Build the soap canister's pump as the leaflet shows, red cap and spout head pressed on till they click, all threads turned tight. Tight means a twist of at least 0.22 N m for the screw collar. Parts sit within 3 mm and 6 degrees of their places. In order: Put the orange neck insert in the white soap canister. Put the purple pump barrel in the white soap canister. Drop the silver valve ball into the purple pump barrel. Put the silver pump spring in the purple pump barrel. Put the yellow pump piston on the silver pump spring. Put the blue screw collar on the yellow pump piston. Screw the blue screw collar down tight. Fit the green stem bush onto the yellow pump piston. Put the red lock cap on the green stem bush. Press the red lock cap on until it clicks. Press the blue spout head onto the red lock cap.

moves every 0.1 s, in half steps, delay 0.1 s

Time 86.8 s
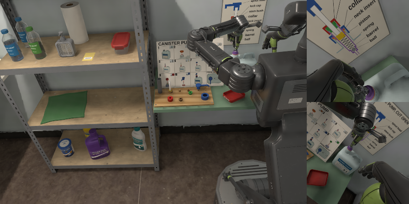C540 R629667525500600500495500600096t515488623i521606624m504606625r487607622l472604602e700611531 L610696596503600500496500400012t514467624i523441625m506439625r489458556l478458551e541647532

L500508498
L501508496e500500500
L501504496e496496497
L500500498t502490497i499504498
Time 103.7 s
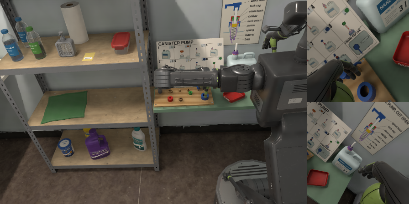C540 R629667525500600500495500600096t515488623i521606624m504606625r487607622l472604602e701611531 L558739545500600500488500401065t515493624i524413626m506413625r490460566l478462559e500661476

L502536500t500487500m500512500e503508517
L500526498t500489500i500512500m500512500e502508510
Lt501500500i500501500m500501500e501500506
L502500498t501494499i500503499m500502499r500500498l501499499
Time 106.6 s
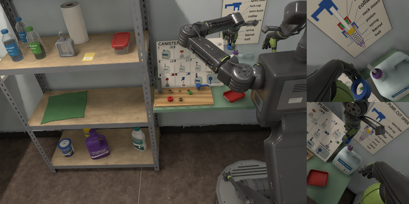C540 R629667525500600500495500600096t515488623i521606624m504606625r487607622l472604602e700611531 L601685586500600500496500400039t515480624i524426625m507426625r490457556l478459551e533634523

L544492541e554492529
L526510526
L511512510
L502504500
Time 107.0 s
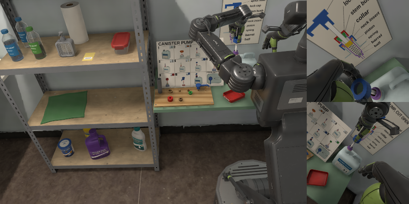C540 R629667525500600500495500600096t515488623i521606624m504606625r487607622l472604602e700611531 L611683596500600499497499400039t515480624i524426625m507426625r490457556l478459551e544633529

hold
hold
L500506498
L498516500500498500500
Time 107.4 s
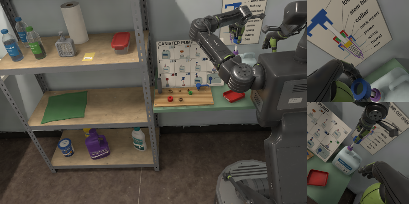C540 R629667525500600500495500600096t515488623i521606624m504606625r487607622l472604602e700611531 L611683596500600500497500400039t515480624i524426625m507426625r490457556l478459551e544633530

L498532500
L498542498
L501548496
L500548498
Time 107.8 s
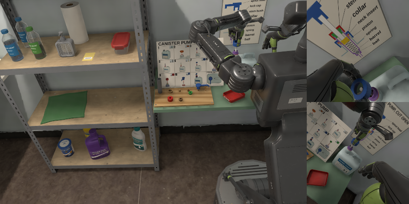C540 R629667525500600500495500600096t515488623i521606624m504606625r487607622l472604602e700611531 L610690596500600500497500400039t515480624i524426625m507426625r490457556l478459551e544636531

L502540498
L500528498
L500514498t500482496
hold
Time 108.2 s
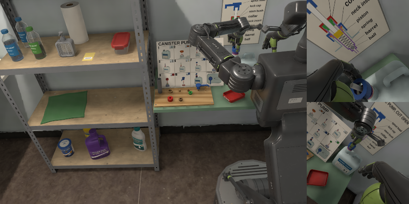C540 R629667525500600500495500600096t515488623i521606624m504606625r487607622l472604602e700611531 L610699596500600500497500400039t515480624i524426625m507426625r490457556l478459551e544641532

hold
L502498498
L502502498
L502506498e502498500
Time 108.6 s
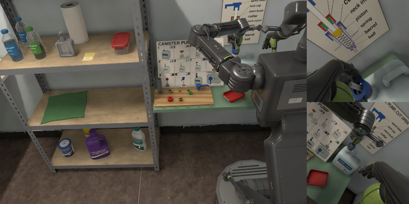C540 R629667525500600500495500600096t515488623i521606624m504606625r487607622l472604602e700611531 L610700596500600500497500400039t514480624i524426625m507426625r490457556l478459551e544641532

L500508498
L500506498
L500506498
L500504498
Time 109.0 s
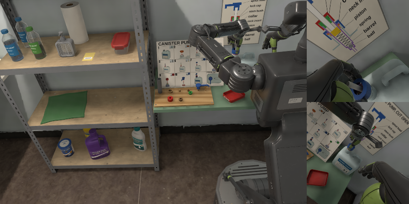C540 R629667525500600500495500600096t515488623i521606624m504606625r487607622l472604602e700611531 L610701596500600500497500400039t514480624i524426625m507426625r490457556l478459551e544641532

L502502498
L503502496
L501500494
L499500492
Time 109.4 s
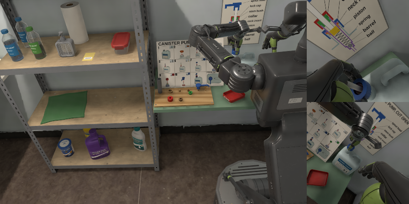C540 R629667525500600500495500600096t515488623i521606624m504606625r487607622l472604602e700611531 L611703596500600500497500400039t514480624i524426625m507426625r490457556l478459551e544642532

L497498495
L496498499
L498500502
L502500502t502485497i499508499m500508498
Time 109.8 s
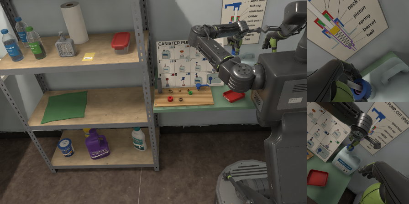C540 R629667525500600500495500600096t515488623i521606624m504606625r487607622l472604602e700611531 L610703596500600500497500400039t514480624i524426625m507426625r490457556l478459551e543642532

L506498501t501488498i499507499m500506499
L507500497
L503500492
L497498491
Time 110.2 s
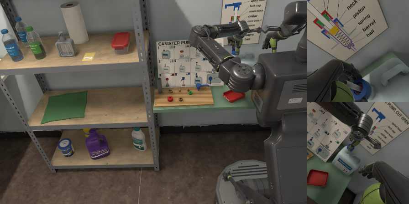C540 R629667525500600500495500600096t515488623i521606624m504606625r487607622l472604602e700611531 L611703596500600500497500400039t515480624i524425625m507425625r490457556l478459551e544643532

L494498497
L496498499t502487498m500507498
L500500500t502488498
L502502500
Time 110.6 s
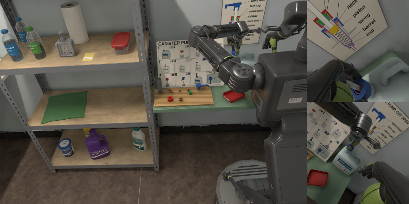C540 R629667525500600500495500600096t515488623i521606624m504606625r487607622l472604602e700611531 L610703596500600500497500400039t515480624i524425625m507425625r490457556l478459551e543643532

L502504498
L502504498
hold
hold
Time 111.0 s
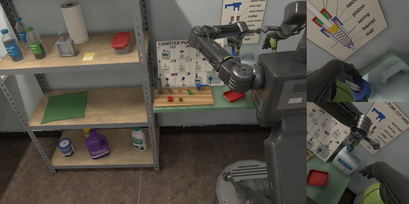C540 R629667525500600500495500600096t515488623i521606624m504606625r487607622l472604602e700611531 L610705596500600500497500400039t516480624i524425625m507426625r490457556l478459551e544643532

hold
Lt500487498
Lt500485497i499509499m500507498
Lt500488498i499508499m500506499
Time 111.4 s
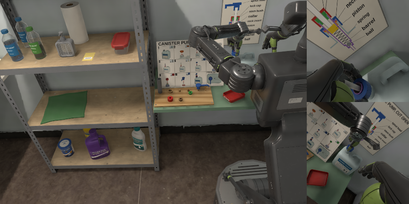C540 R629667525500600500495500600096t515488623i521606624m504606625r487607622l472604602e700611531 L610705596500600500497500400039t516480624i524425625m507426625r490457556l478459551e544643532

L501498496500502500500t500487498
L501498496500514500500t500486497m500507498
L500498498500530500500t500484496i498510498m500509497
L500500498500550500500t500482496i498511498m500510497
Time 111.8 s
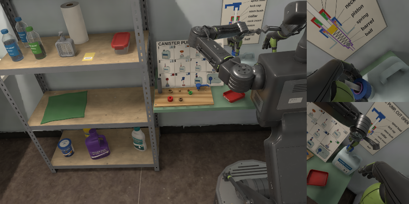C540 R629667525500600500495500600096t515488623i521606624m504606625r487607622l472604602e700611531 L610705596500600500493500400039t515479624i524425626m507425625r490457556l478459551e543644532

L501500496500566500500t500484496i499510498m500509498
L501500496500578500500t500482496i499511498
L501500496500586500500t501481496m500510498
L498500498500590500500m500510497
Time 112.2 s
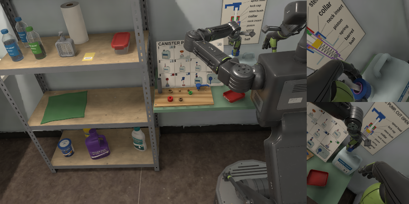C540 R629667525500600500495500600096t515488623i521606624m504606625r487607622l472604602e700611531 L610705596500600500450500413039t515479624i524425625m507425625r490457556l478459551e537647529

L500500498500590500500
L501500496500590500500
L501500496500590500500
L501500496500590500500
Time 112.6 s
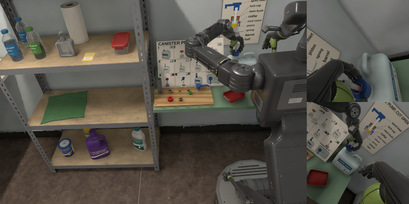C540 R629667525500600500495500600096t515488623i521606624m504606625r487607622l472604602e700611531 L610705596500600500407500462038t515479624i524425625m507425625r490457556l478459551e540656531

L501500496500586500500
L501500494500558500500
hold
hold
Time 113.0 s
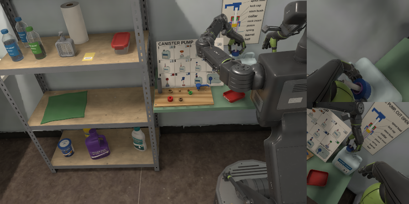C540 R629667525500600500495500600096t515488623i521606624m504606625r487607622l472604602e700611531 L610705596501600500402501518038t514479624i524426625m507426625r490457556l478459551e554660538

hold
Lt504481495
L501498496500500500500
hold
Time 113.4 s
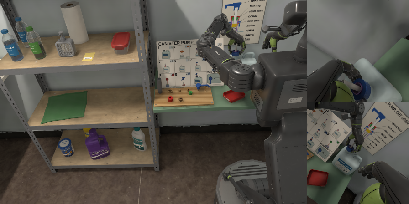C540 R629667525500600500495500600096t515488623i521606624m504606625r487607622l472604602e700611531 L610705596501600500402501520038t513479624i523426625m506426625r490457556l478459551e554660538

hold
Lt505480496
Lt503487498i499507499m500506499
L501498496502494502500t501497500i500502500m500502500
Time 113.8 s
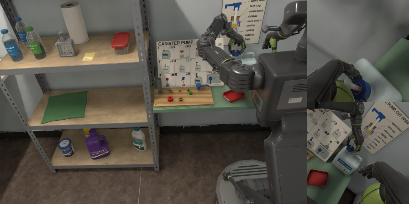C540 R629667525500600500495500600096t515488623i521606624m504606625r487607622l472604602e700611531 L610705596501600500402501520038t513480624i523426625m506426625r490457556l478459551e555660538

L501498496502490502500t500501500i500498500m500498500
L501500496500486500500t500503500i500496500m500496500
L500500498500478500500t501504500i500495500m500495500
L500498498500468502500
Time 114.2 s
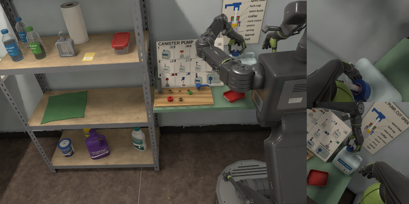C540 R629667525500600500495500600096t515488623i521606624m504606625r487607622l472604602e700611531 L611705596501600500401501515043t512482624i524424625m506424625r490457556l478459551e552661537

L500498498500454502500m500499500r500500501l500500501
L500498500502434500500t501501500r500500503l500501503e445486477
L500496500502418500500r500501504l501503504e440466470
L500494498500416498500t501501500r500502507l501502505
